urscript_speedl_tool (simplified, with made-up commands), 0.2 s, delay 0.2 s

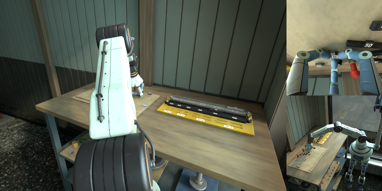R -25 401 939, 22 93 28, -41 -17 89, 14, tips 0 -18 132, 15 9 132, -7 5 132. Base. Camera 414, 0 40 92, 100 0 0

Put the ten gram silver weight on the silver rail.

speedl(in_tool([-0.080, -0.030, -0.088, 0.10, 0.05, 0.40]), a=5)
rq_move(238)
set_thumb([0.000, 0.000, 0.000])
set_index([0.000, 0.000, 0.000])
set_middle([0.000, 0.000, 0.000])
set_base([0.000, 0.000, 0.00])
